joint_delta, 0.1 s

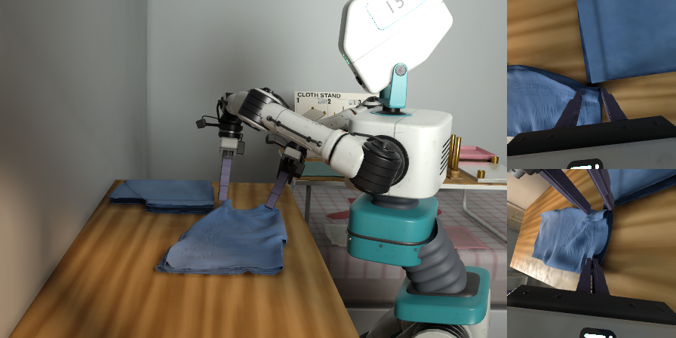R joints 101 61 -110 123 -67 38 30, 400 -73 810, 10 71 -70, 34 -69 -64, 4. L joints 108 -9 -110 53 113 -91 82, 525 -24 834, 2 15 -99, 44 -89 -13, 47. Torso joints 198. Base. Camera -205 1498 1288, 38 -90 -22, -92 -40 4

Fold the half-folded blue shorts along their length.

R499500500500501499499496 L488500492507496514505500
